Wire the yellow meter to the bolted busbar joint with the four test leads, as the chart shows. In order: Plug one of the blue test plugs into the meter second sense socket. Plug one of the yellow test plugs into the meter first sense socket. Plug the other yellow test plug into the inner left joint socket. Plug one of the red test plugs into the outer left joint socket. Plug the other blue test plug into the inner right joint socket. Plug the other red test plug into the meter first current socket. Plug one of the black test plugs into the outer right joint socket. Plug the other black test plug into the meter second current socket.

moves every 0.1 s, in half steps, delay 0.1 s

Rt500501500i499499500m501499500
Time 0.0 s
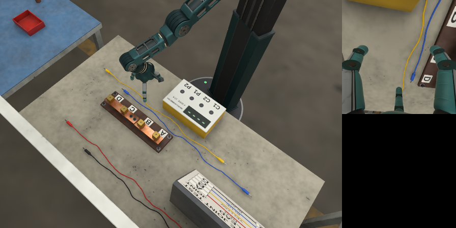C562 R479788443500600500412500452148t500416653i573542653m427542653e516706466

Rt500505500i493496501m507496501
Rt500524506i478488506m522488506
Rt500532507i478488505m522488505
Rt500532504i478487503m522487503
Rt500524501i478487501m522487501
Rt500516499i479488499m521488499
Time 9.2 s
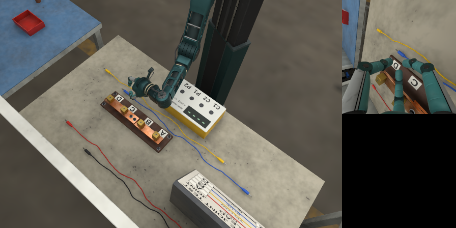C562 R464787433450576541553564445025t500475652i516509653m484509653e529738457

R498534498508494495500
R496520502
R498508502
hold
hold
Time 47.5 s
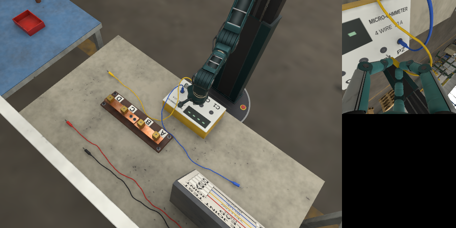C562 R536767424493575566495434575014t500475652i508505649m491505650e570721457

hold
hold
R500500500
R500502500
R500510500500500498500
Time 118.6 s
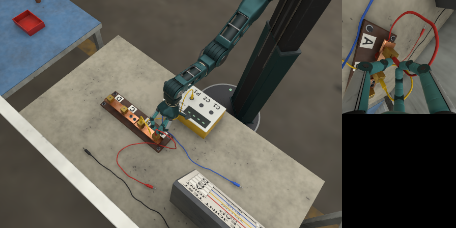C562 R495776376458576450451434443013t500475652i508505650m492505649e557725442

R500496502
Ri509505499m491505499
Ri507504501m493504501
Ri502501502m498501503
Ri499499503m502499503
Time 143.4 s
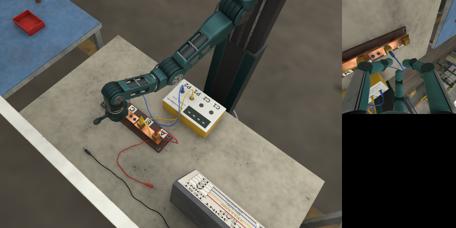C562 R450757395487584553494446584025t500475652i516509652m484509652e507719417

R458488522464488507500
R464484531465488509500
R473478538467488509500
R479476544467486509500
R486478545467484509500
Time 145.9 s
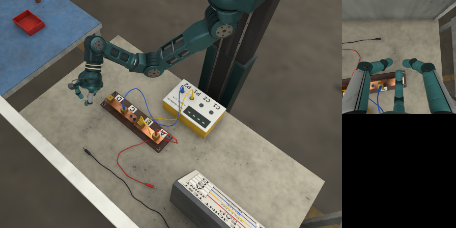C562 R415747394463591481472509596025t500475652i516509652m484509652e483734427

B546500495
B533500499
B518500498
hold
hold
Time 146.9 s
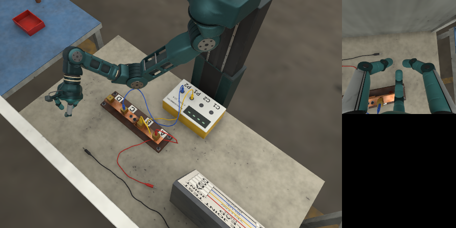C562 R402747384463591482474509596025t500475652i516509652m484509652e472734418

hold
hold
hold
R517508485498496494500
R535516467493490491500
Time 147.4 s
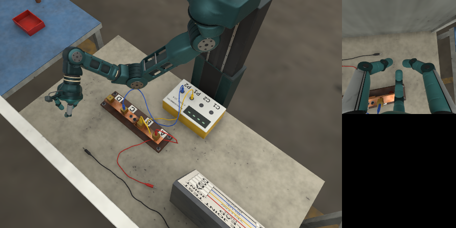C562 R402747384463591482474509596025t500475652i516509652m484509652e473734417

R556522453489486485500
R570522444486482481500
R579522437486480477500
R583524433484480475500
R585524431484478475500
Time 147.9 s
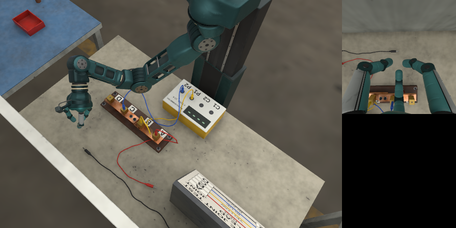C562 R419752370481593468463524590025t500475652i516509652m484509652e478740414

R585522433486478475500
R585522435488476473500
R587524435490474473500
R585528433490472473500
R583532433492472475500
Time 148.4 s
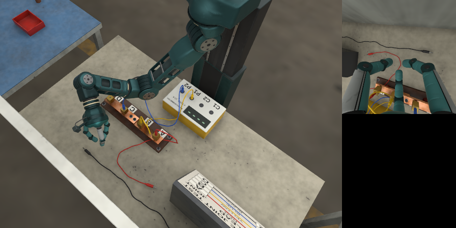C562 R442758353510590457453542577025t500475652i516509652m484509652e485744408

R579538433494470476500
R577546434494468478500
R571556434497468484500
R565564437497468488500
R560570443498470494500
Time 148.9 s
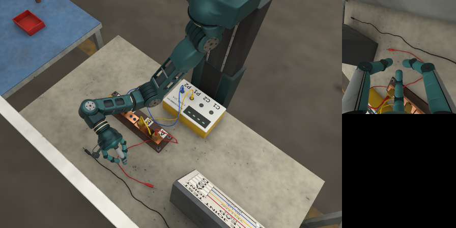C562 R463770335538584460443555561025t500475652i516509652m484509652e488743398

R554572451498472498500
R547570462500476500500
R540562473500480502500
R531552483498486504500
R525540490498490504500
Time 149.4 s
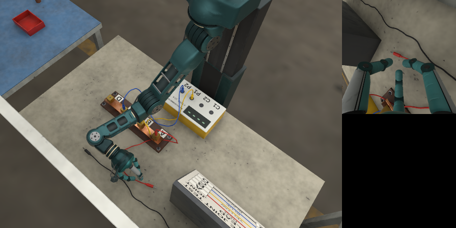C562 R476788325548582469432557546025t500475652i516509652m484509652e489740390

R514524495
hold
hold
hold
R510512495
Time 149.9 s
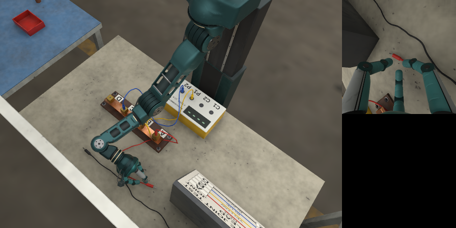C562 R478792324547583470429556544025t500475652i516509652m484509652e489739389

R517526489
R523534486502498498500
R521532486
R515528491
R510524495
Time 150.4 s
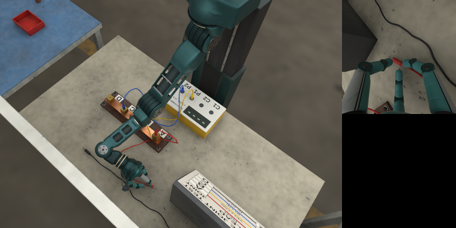C562 R483800321548583471430556544025t500475652i516509652m484509652e490738386

R504518498
R500514500
hold
Ri500500501
R500504500i501500502m499501502
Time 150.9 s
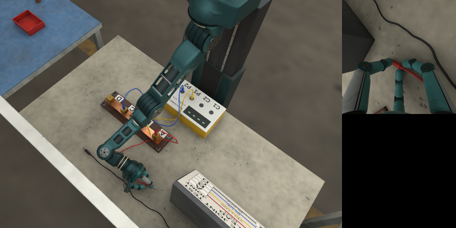C562 R484802321548583471430556543023t500475652i515509652m485508652e488736384

Ri502501503m498501502
Ri503502503m497502503
Ri504502503m496502502
Ri506503502m495503502
hold
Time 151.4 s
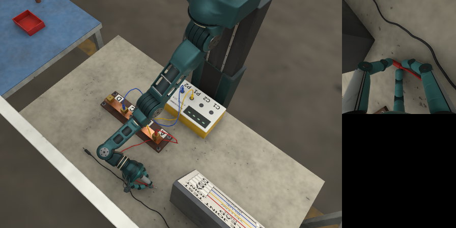C562 R483802321548583471430556543022t500475652i514508653m485508653e488736384

Ri495497500m505497500
R502506502500500500500i482489489m518489489
hold
hold
R500500500i489494492m511494492
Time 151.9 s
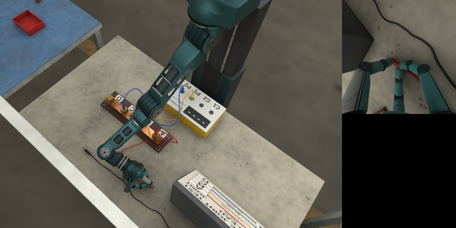C562 R484803321548583471430556543013t500475652i508505650m491505650e489736385

R500500500i489494493m511494493
hold
hold
hold
hold
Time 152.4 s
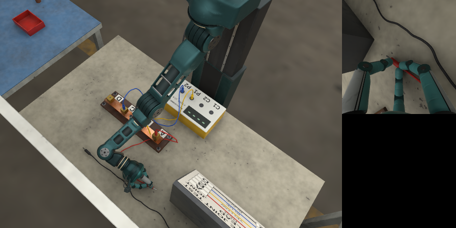C562 R484803321548583471430556543013t500475652i508505650m491505650e489736384

R500490500
R500480500
R500472500
R500470500
R500466500
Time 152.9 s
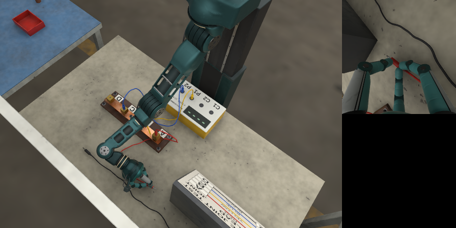C562 R484797321548583471429556543013t500475652i508505650m491505650e491739387

R502468500
R500480500
hold
hold
hold
R496482496498500502500
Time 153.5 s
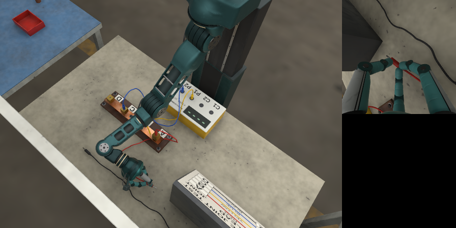C562 R484793321548583471430556543013t500475652i508505650m491505650e492741388

R491462493495500506500
R481442488491502513500
R472434482485502517500
R468428479482504524500
R468428477480504526500
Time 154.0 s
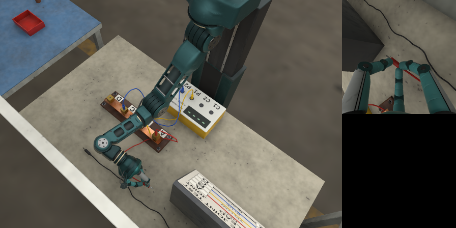C562 R479781318539584464424552540013t500475652i508505650m491505650e493742389

R472430478478504528500
R476434480478506528500
R487446485480508526500
R497462486484508523500
R507496481490506521500
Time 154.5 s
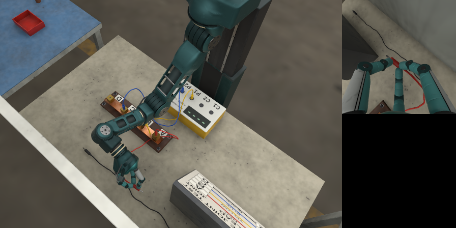C562 R472764312516583447415539536013t500475652i508505650m491505650e496745391

R508526477493504519500
R502534476493502517500
R494524478495500514500
R495512486
hold
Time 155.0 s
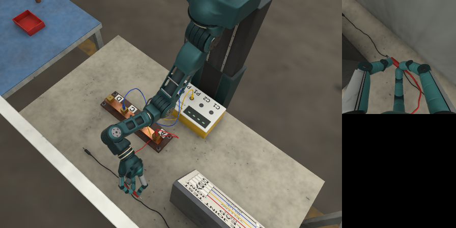C562 R472769307502581442411528536013t500475652i508505650m491505650e500747391

R498500500
hold
R500498500
R500490500e500490500
R500474500e500474500
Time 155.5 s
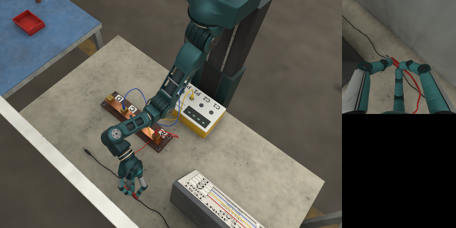C562 R472769307502581442411528536013t500475652i508505650m491505650e500746390

R500456500e500460500
R500446500e498454498
R500448500e498454498
R500454500e500456500
R500458500e500458502
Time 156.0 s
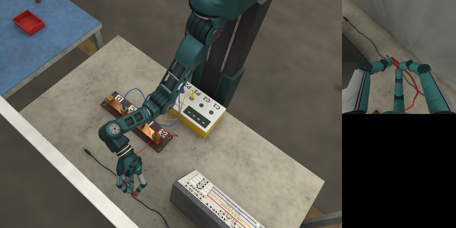C562 R472756307502581442411528536013t500475652i508505650m491505650e500735390

R500466500e502460502
R500480500e502472504
hold
hold
R500500500
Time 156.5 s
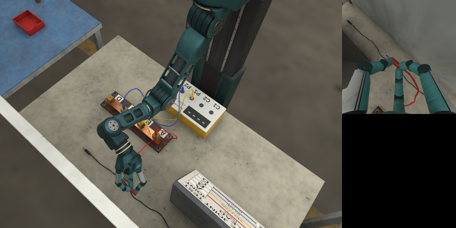C562 R472752307502581442411528536013t500475652i508505650m491505650e500729390

hold
hold
B497500500
B491500499
B483500499
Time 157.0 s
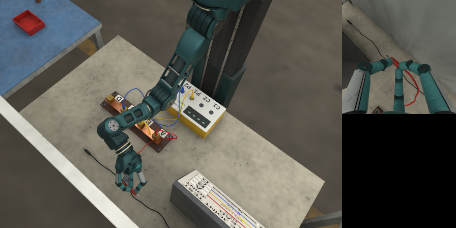C562 R473752307502581442411528536013t500475652i508505650m491505650e501730391

B474500498
B466500498
B459500497
B453500496
B446500496
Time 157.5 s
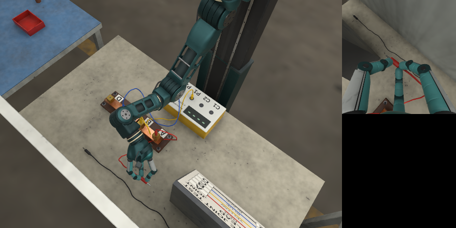C562 R485752321502581442411528537013t500475652i508505650m491505650e513730405

B441500495
B436500495
B432500494
B429501495
B427501494
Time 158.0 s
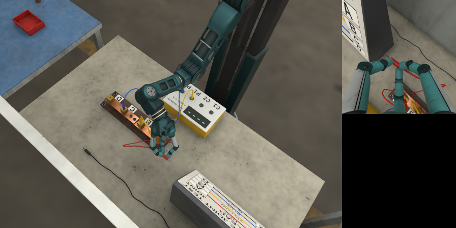C562 R506752346501581442412528538013t500475652i508505650m491505650e536730429

B425500495
B425500496
B425500495
B426501494
B429500495
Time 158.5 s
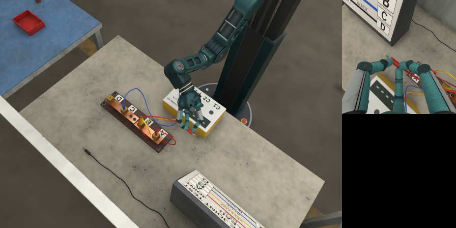C562 R532752374500581442413528540013t500475652i508505650m491505650e563730457

B432500495
B437500496
B441501495
B447500496
B453500497
